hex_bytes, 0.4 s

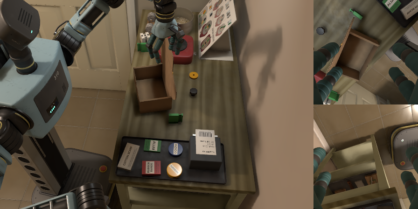R -160 922 260, 0 100 0, -92 0 40, 99, tips 19 -58 131, 19 58 131, -19 58 131, -19 -58 131. L 32 667 772, 2 99 -10, -81 -4 -59, 65, tips 19 41 131, 19 -41 131, -19 -41 131, -19 41 131. Base. Camera 1040, 0 78 63, 100 0 0

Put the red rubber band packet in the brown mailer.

8107FC8078008008001BE80080080080080080080080080080080080080F80D8008008008006998008008008008008008008008008008008007E2854875
